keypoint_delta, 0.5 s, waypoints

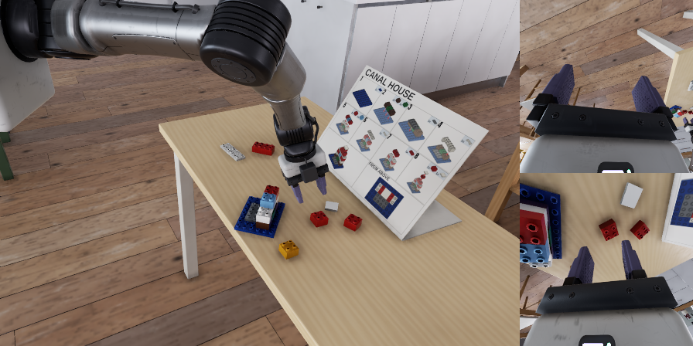R 140 547 745, 30 95 0, 92 -29 24, 46. L -707 340 1242, 7 100 7, 100 -7 0, 94. Base. Camera 640, 3 56 83, 100 -5 0

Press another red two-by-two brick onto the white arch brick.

R504539492530496490518485511 L500500500 B500500500
